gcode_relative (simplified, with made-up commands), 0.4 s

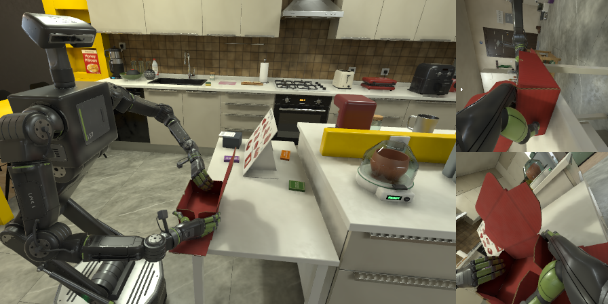R 477 -78 788, -6 98 -16, 100 5 -3, 96, tips 15 -35 107, 21 130 106, 4 128 111, -13 127 109, -29 121 89. L 493 113 776, 69 -25 -68, 17 97 -18, 16, tips 12 -31 123, 21 -60 124, 4 -64 125, -13 -65 122, -27 -69 110. Base. Camera 630 -802 1394, -5 90 -43, 100 7 2

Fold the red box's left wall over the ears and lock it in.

T1 G91 G1 X-0.4 Y0.9 Z0.1
T1 M100 (thumb) 0.0 1.0 -0.2
T1 M100 (index) 0.0 -1.2 0.0
T1 M100 (middle) 0.0 -1.4 -0.1
T1 M100 (ring) 0.0 -1.4 -0.1
T2 G91 G1 X0.0 Y0.0 Z0.0 A0.0 B0.0 C0.0 S13.4
T2 M100 (thumb) -0.1 -1.2 -0.5
